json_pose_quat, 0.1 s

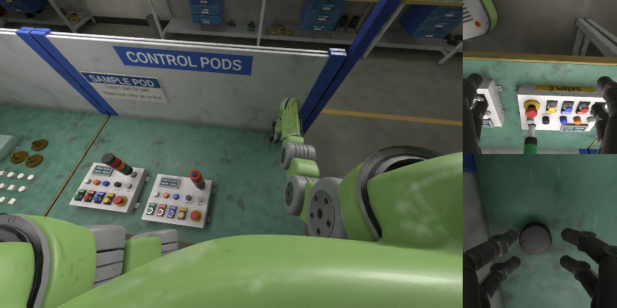R 573 -375 51, 0 0 -100, -95 30 0, 49, tips 19 -32 146, 18 33 147, -18 33 147, -18 -33 147. L 151 575 184, 31 -9 -95, 28 96 0, 126, tips 18 74 147, 18 -74 147, -18 -74 147, -18 74 147. Base. Head -10 62. Camera 96 -11 837, 46 -8 -88, -18 -98 0
{"right": {"position": [0.573, -0.375, 0.051], "rotation": [0.001, -0.591, 0.806, -0.002], "gripper": 0.049, "thumb": [0.019, -0.032, 0.146], "index": [0.018, 0.033, 0.147], "middle": [-0.018, 0.033, 0.147], "ring": [-0.018, -0.033, 0.147]}, "left": {"position": [0.151, 0.575, 0.184], "rotation": [0.163, 0.138, 0.977, -0.023], "gripper": 0.126, "thumb": [0.018, 0.074, 0.147], "index": [0.018, -0.074, 0.147], "middle": [-0.018, -0.074, 0.147], "ring": [-0.018, 0.074, 0.147]}, "base": [0.000, 0.000, 0.000], "head": [-0.176, 1.082]}

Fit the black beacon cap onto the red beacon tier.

{"right": {"position": [0.575, -0.375, 0.041], "thumb": [0.019, -0.033, 0.146]}, "left": {"position": [0.151, 0.576, 0.184], "rotation": [0.164, 0.138, 0.977, -0.023]}}
